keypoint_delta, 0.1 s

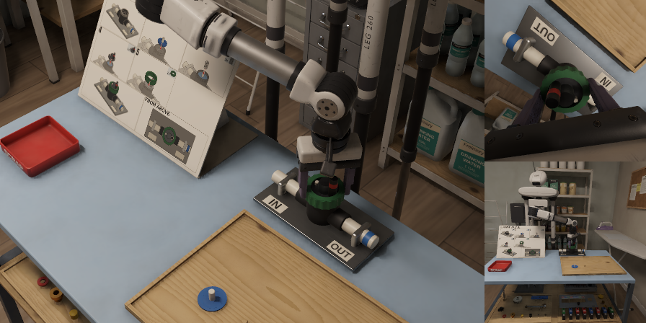R 151 933 906, 0 100 0, -100 0 -10, 73. Base. Camera 1018, -1 69 73, 100 1 0

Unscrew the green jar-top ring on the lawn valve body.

R501499500475501537522499462
